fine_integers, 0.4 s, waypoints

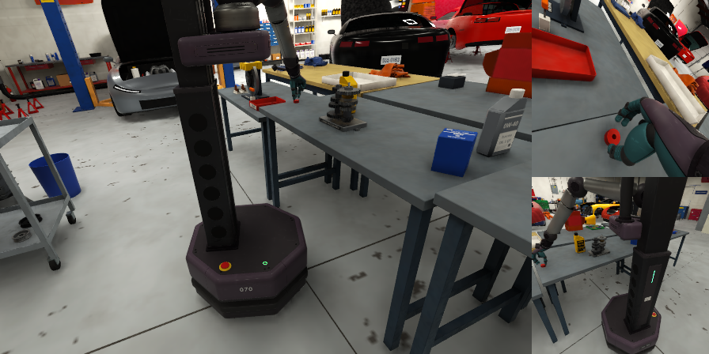R 314 640 704, 0 1 -100, 42 91 1, 41, tips 15 19 125, 24 75 126, 6 75 125, -10 40 66, -21 39 60. Base. Camera 113 -984 1059, 0 88 -47, 100 -3 -7
31441,64009,70446,6689,30661,97,4127,1528,1866,12468,2398,7492,12560,587,7495,12533,-965,4023,6593,-2139,3913,5953,0,0,0

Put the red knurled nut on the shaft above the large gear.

31424,63580,69171,6559,30696,78,4167,1540,1844,12469,2410,7541,12597,584,7512,12538,-971,4050,6514,-2152,3870,5901,0,3,0
